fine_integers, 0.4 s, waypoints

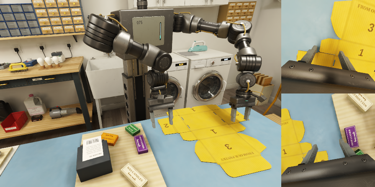R 528 -161 882, 31 -6 -95, -25 -97 -2, 70. L 620 266 811, 19 -10 -98, -26 -96 5, 70. Base. Camera 963 -462 1304, -81 37 -45, 44 90 -5
52785,-16147,88205,30603,-3949,4947,7000,62014,26607,81078,30234,-3903,3086,7000,0,0,0

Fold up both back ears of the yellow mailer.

54208,-6233,82680,31087,-4020,3790,7000,62499,26646,80702,30226,-4053,3082,7000,6,0,3
